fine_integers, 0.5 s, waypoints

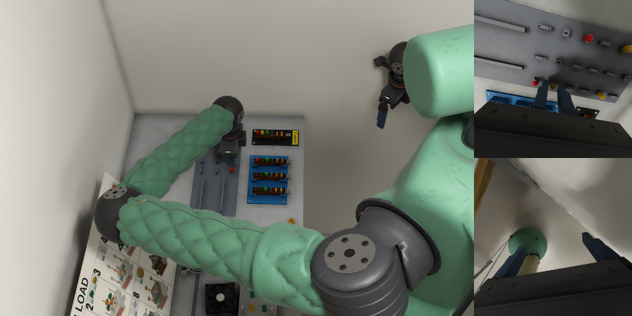R 424 -465 978, 1 1 -100, 1 -100 -1, 110. L 714 -95 878, 0 0 -100, 62 -78 0, 19. Base. Camera -105 630 2359, 44 -40 -80, -73 -68 -6
42432,-46488,97808,-31330,-163,-135,11000,71385,-9451,87837,-29614,-10375,-5,1884,0,0,0

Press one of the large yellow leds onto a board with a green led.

42438,-46485,97803,-31318,-163,-131,11000,71357,-9392,87827,-29682,-10398,-16,723,-3,0,2
